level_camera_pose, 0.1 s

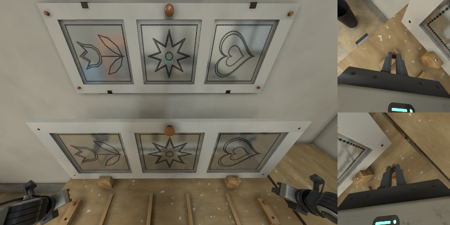R 479 556 238, 10 83 55, 88 19 -44, 12. L -440 554 203, -29 84 45, 82 -2 57, 12. Base. Head 0 32. Camera 1379, 0 52 85, 100 0 0
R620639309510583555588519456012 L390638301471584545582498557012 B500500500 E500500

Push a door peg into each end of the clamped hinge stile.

R622639311511573567591520464000 L388638303468575558585496552000
